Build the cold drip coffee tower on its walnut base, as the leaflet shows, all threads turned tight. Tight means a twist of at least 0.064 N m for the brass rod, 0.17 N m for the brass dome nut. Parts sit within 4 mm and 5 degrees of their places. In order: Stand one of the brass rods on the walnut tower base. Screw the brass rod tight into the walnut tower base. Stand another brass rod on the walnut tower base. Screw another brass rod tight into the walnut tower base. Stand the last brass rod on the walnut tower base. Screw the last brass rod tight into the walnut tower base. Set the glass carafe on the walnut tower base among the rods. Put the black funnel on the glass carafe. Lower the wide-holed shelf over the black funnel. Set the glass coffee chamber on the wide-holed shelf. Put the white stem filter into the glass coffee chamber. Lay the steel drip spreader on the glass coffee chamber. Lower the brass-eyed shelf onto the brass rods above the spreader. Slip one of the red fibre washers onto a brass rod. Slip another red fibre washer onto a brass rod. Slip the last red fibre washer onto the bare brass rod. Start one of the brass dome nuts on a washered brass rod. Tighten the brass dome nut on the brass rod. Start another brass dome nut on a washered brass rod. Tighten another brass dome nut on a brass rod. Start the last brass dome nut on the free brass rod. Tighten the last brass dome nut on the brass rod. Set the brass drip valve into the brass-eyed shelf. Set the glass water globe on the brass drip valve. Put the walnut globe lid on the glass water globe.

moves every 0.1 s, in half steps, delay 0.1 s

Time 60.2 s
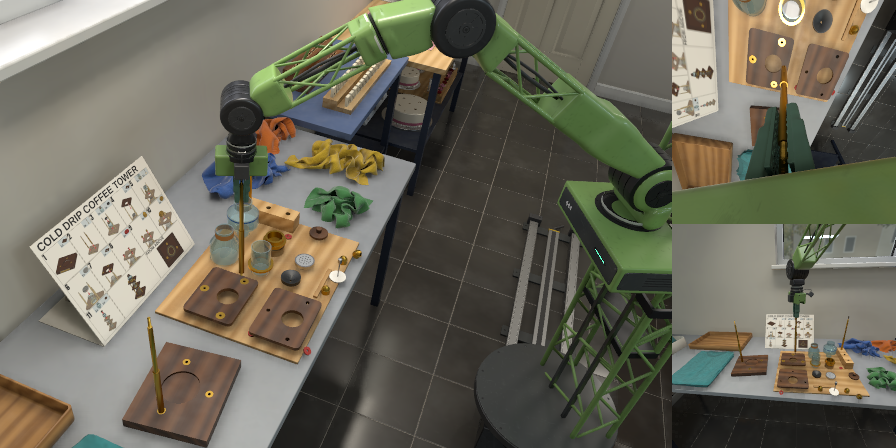C539 R469713525500600500599499514009e571597538

R487506383498426502500
R487506383500426500500
R487506383500428500500
R487508381500428500500
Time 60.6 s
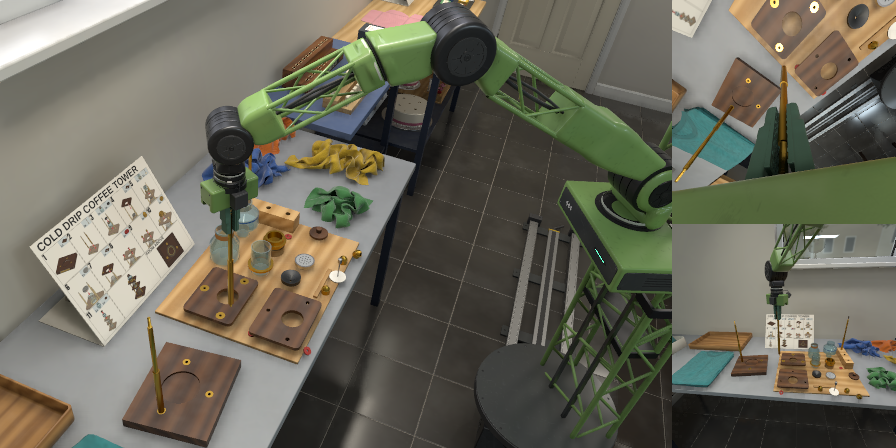C539 R466715496500600500571500570009e569604523

R487506381498426500500
R487508381498426500500
R487512383500426502500
R489518385500428502500
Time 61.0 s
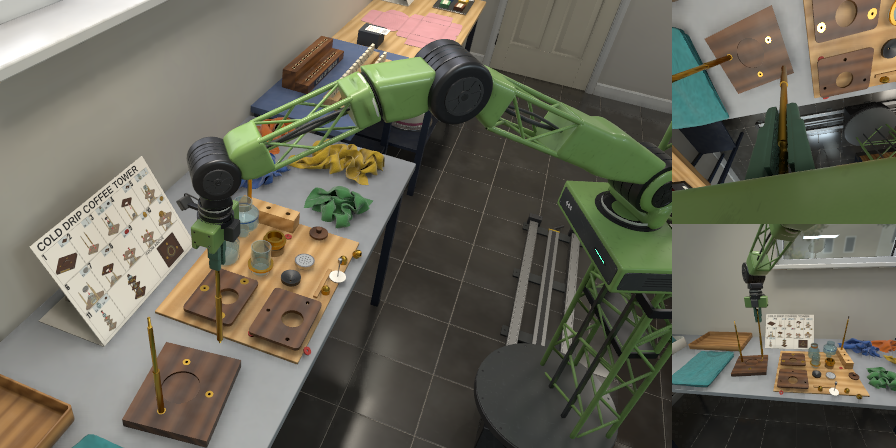C539 R463717470501600500524500597009e567616508

R489538403500440500500
R491556427500454500500
R495556462498476500500
R499540488498492502500
